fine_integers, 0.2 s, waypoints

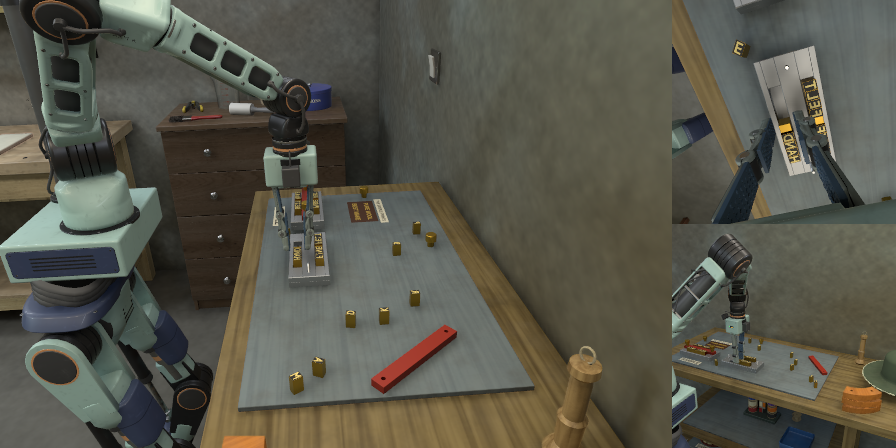R 425 -59 64, 0 0 -100, 100 0 0, 28. Base. Camera 460 -929 517, 5 90 -44, 100 -7 -3
42484,-5858,6422,-22224,-22202,14,2800,0,0,0

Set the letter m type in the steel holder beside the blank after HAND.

42488,-7947,8122,-21833,-22586,14,2799,-1,-9,0
